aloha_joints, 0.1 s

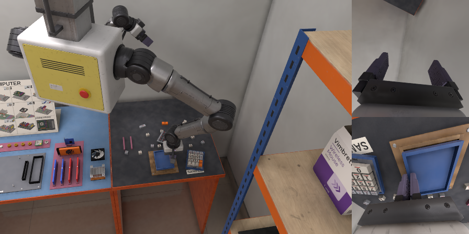R joints 9 65 -85 108 20 -46 50, 142 -360 39, 0 0 -100, -40 92 0, 5. L joints 45 -4 -45 115 30 -102 17, 456 -118 517, 42 -53 -74, 78 62 -1, 94. Torso joints 589. Base. Camera -838 -524 1298, 71 12 -70, 23 -97 7
[0.788, -0.078, -0.785, 2.006, 0.527, -1.780, 0.302, 1.00, 0.157, 1.127, -1.477, 1.882, 0.345, -0.798, 0.873, 0.05, 0.589, 0.000, 0.000, 0.000]

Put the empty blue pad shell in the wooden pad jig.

[0.788, -0.078, -0.785, 2.006, 0.527, -1.780, 0.302, 1.00, 0.157, 1.124, -1.478, 1.881, 0.344, -0.797, 0.872, 0.00, 0.590, 0.000, 0.000, 0.000]
